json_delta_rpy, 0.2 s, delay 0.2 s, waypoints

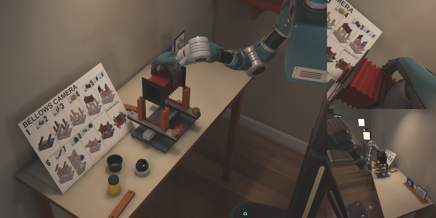R 520 -35 263, 16 -6 -99, 93 -33 17, 68, tips 15 3 124, 24 85 125, 6 86 125, -10 42 56, -22 41 51. Base. Camera 185 1232 1293, 19 -72 -67, -97 -26 0

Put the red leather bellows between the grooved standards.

{"arm": {"position": {"x": 0.0, "y": 0.0, "z": -10.0}, "grip": 0.56, "thumb": {"thumb_x": 0.9, "thumb_y": 21.1, "thumb_z": -0.9}, "index": {"index_x": -0.6, "index_y": -11.1, "index_z": -1.2}, "middle": {"middle_x": 0.5, "middle_y": -10.0, "middle_z": -2.0}, "ring": {"ring_x": 0.5, "ring_y": -1.2, "ring_z": 0.9}, "little": {"little_x": 0.4, "little_y": 0.0, "little_z": 0.0}}, "base": {"forward": 0.1, "left": 0.1, "turn_left": 0.0}}
